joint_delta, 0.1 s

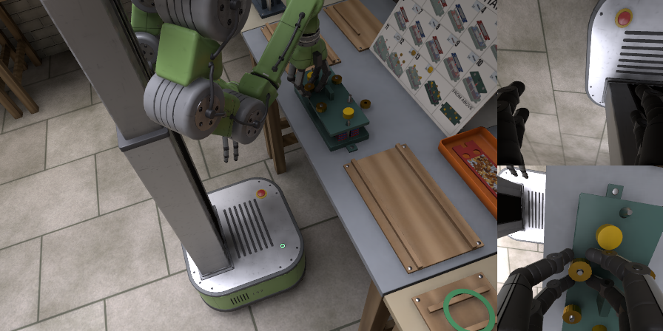R joints -38 -38 65 87 115 153 143, 317 -16 882, 0 0 -100, 99 17 0, 12, tips 18 -14 147, 18 14 147, -18 14 146, -18 -14 146. L joints -17 -28 -10 85 18 -75 129, 66 215 525, -24 12 -96, -2 -99 -12, 126, tips 18 74 147, 18 -74 147, -18 -74 147, -18 74 147. Torso joints 717. Base. Camera 21 -769 1601, 7 62 -78, 94 -30 -15

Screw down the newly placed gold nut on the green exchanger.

R501467557466524472298500t500499500i500500500m500500500r500500500 B500500500
